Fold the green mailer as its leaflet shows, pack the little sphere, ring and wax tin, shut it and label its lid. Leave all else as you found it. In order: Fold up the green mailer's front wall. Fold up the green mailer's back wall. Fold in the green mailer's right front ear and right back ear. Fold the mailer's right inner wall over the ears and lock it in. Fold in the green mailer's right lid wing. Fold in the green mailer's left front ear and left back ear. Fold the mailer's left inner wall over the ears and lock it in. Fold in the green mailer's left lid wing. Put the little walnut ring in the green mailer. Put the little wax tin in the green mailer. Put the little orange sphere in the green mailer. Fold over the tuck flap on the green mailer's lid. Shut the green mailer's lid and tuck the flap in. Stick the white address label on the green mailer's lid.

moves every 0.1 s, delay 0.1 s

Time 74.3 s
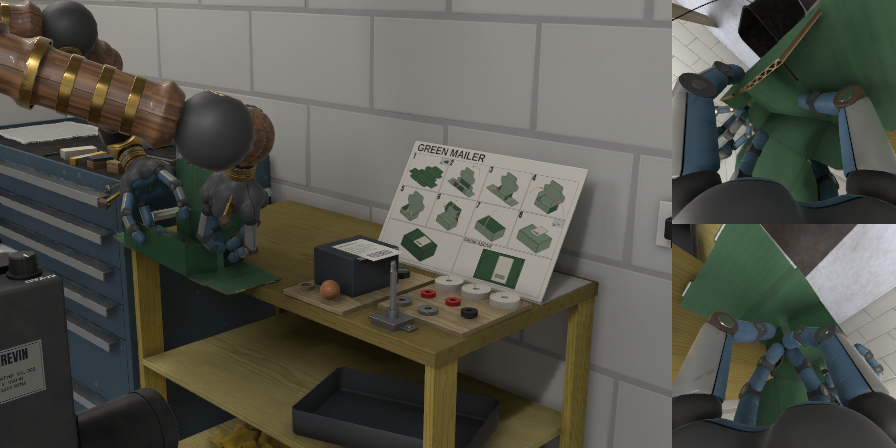C516 R445635672479591535439460568027t500470674i509500669m500516671r489498670e456556544 L412636714552566446453575547072t500541678i586504681m500450679r435493681e375529667

Rt500505498i488500494m499490495r512502494
Rt500504499i489500494m499491496r512502494
Rt500492507i518501508m499516508r483502507
Rt500495507i525501508m499519509r477503507
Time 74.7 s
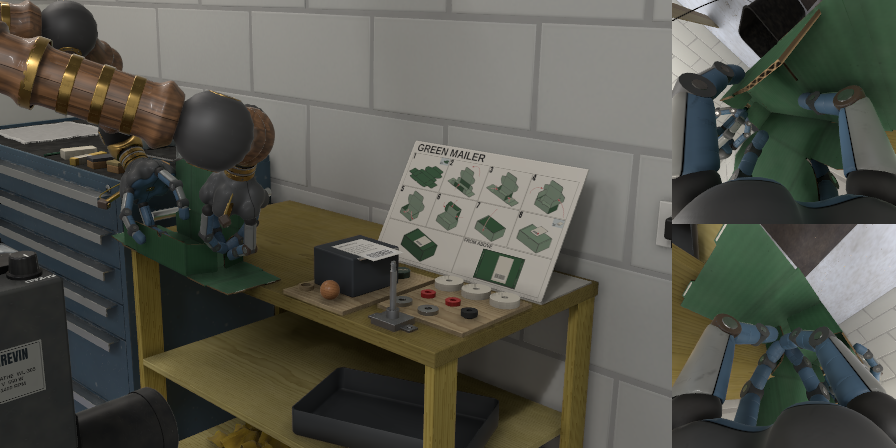C516 R445635672479591535439460568019t500476672i506499671m501514671r492497672e456556544 L412636714552566446454575547072t500541678i585504681m500450679r436493681e375529667

Rt500496505m499521509
Ri517501503m500508502r485502503
Ri506501500m500500499r491502501
Ri501501500m500496498
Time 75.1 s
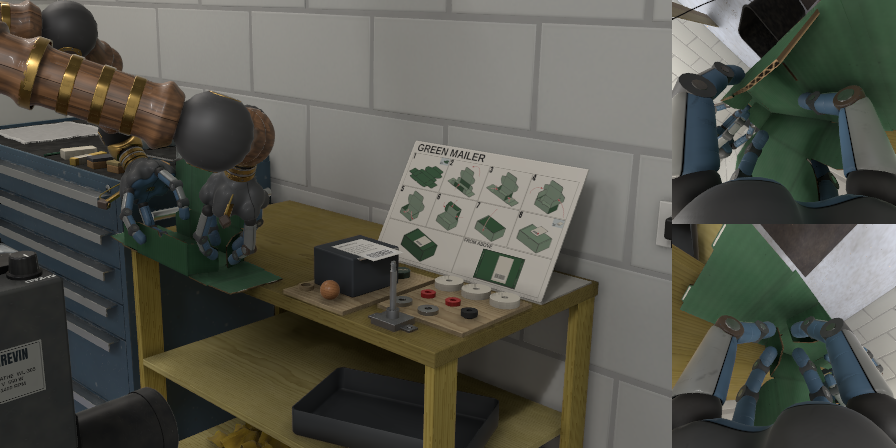C516 R445635672479591535439460568044t500470679i529499679m500534681r471499679e456556544 L412636714552566446453575547072t500541678i585504681m500450679r435493681e375529667

Ri498500500r497502500
Rr499501500
R498500500501500500500i499500500r501501500
R497501498502501501500
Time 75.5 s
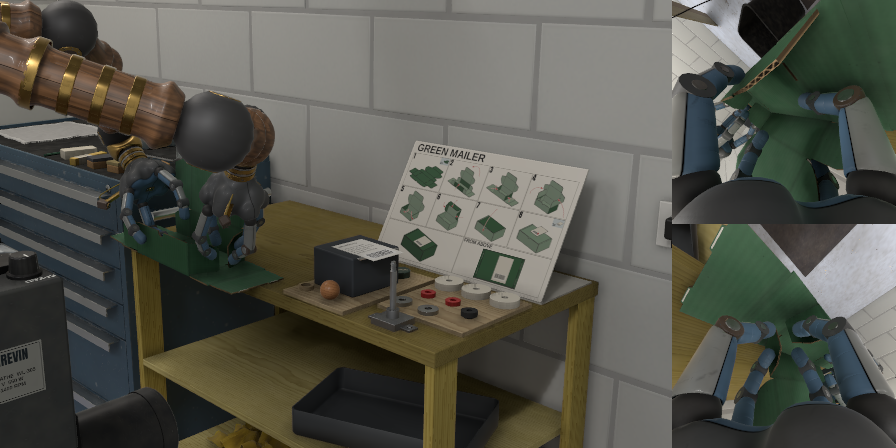C516 R445635672479591535439460568041t500470679i530500679m500530679r466500679e456556544 L412636714553566446453575546072t500541678i585503681m500450679r435493681e375529667

R497502497502502502500r502502500
R496501499502501502500r503502500
R494500502502500501500r504501500
R492499506
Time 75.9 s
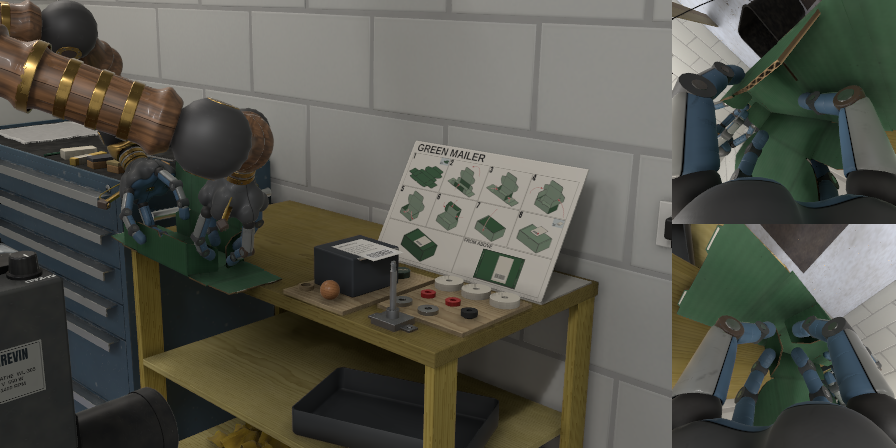C516 R444635671477590538441456568040t500470679i530500679m500530679r467500679e456558541 L412636714552566446454575547072t500541678i585504681m500450679r435493681e375529667

R490498510r503501499
R487498513r503502499 Lt500505501i504502499
R485497514499499499500 Lt500507500i507503498r509497499
R486498515497500497500i501503501r501504500 Lt500509501i508504498
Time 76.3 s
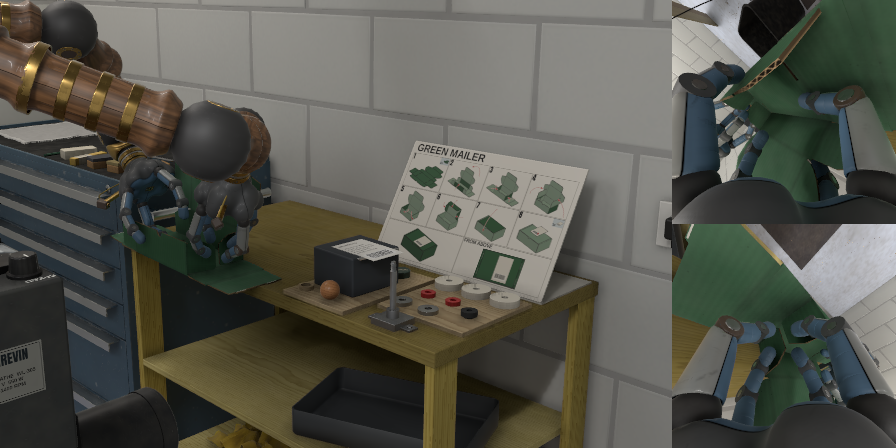C516 R441634675477589539442455568040t500470679i529498678m500530679r471498679e455559543 L412636714553566446453575546072t500541678i586504681m500450679r435493681e374529668

R487499515496500496500e501486529 Lt500511502i504504499r509496499
R488500515495500496500 Lt500513503i497502500
R489500515495500496500i500503500r498504500 Lt500514504i489499502
R490502513495500496500i501503500r497503501
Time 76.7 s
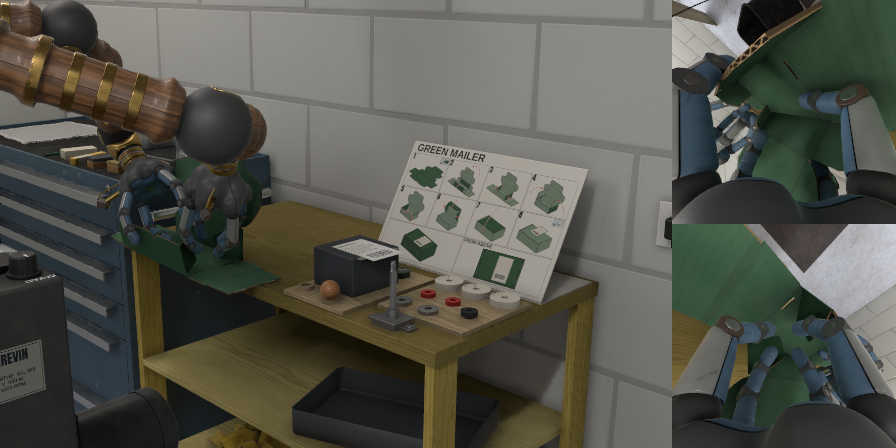C516 R436634680481592534440461570040t500470679i529499679m500530679r474500678e455555553 L412636714553566447453575546074t500543677i596509678m500450679r435493681e375529667

R492503510495500496500r496503501
Rr495502501 Lt500502502i493497502
Rr495501501 Lt500503503i489494502
Rr495500501 Lt500504504i484493503
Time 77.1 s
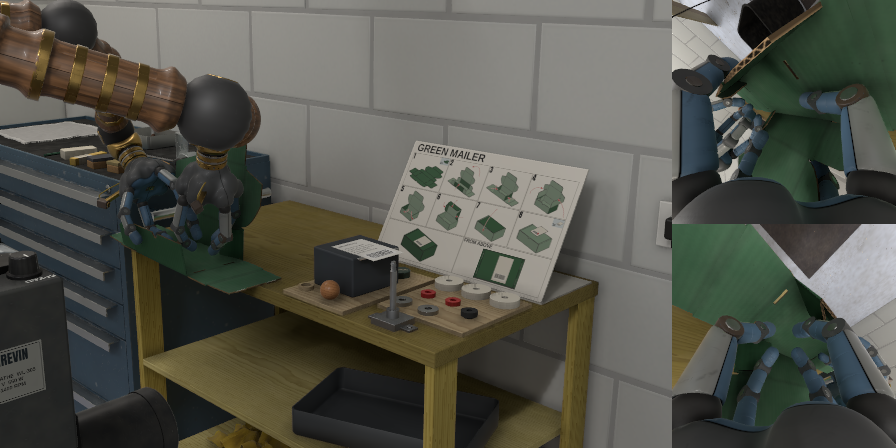C516 R433634684486595529439468573040t500470679i529501679m500530679r473502678e454552561 L412636715553566446453575546073t500542677i593507679m500450679r434493682e375529667

R499500500r495500501 Lt500508504i482494502
Ri502500500 Lt500512504i482497502
Rr496500501 Lt500517503i483501501r510496499
Ri504499501
